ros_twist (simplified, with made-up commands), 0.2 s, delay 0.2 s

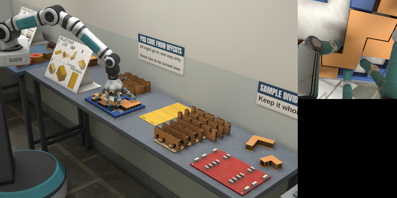R 599 -413 42, 1 0 -100, -35 -94 0, 52, tips 0 -34 147, 113 -37 129, 20 27 147, -20 28 147, -109 -36 133. Base. Camera 209 -2419 976, 26 88 -41, 96 -29 0

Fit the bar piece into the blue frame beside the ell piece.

twist: {linear: {x: 0.024, y: 0.111, z: 0.117}, angular: {x: 0.00, y: 0.00, z: 0.38}}
gripper: {position: 0.052}
thumb: {thumb_x: 0.000, thumb_y: 0.000, thumb_z: 0.000}
index: {index_x: 0.000, index_y: 0.000, index_z: 0.000}
middle: {middle_x: 0.000, middle_y: 0.000, middle_z: 0.000}
ring: {ring_x: 0.000, ring_y: 0.000, ring_z: 0.000}
little: {little_x: 0.009, little_y: 0.000, little_z: 0.009}
cmd_vel: {linear: {x: 0.000, y: 0.000}, angular: {z: 0.00}}
